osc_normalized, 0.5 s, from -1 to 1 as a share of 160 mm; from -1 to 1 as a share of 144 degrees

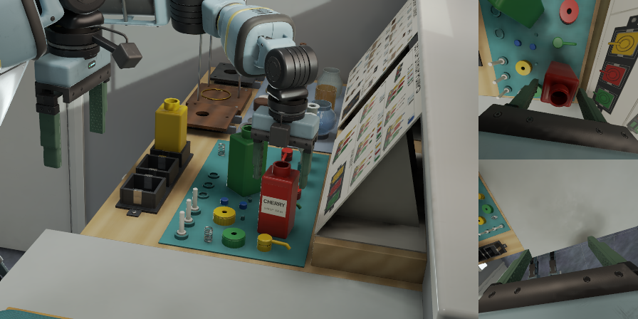R 443 -263 308, 0 0 -100, 0 -100 0, 110. L 635 131 114, 0 1 -100, 100 -3 0, 75. Base. Camera 887 -1062 717, -24 87 -43, 95 30 6

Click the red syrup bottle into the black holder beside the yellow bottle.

[0.000, 0.000, 0.000, 0.000, 0.000, 0.000, -1.00, 0.001, 0.000, -0.015, 0.000, 0.000, 0.000, 0.14, 0.000, 0.000, 0.000]
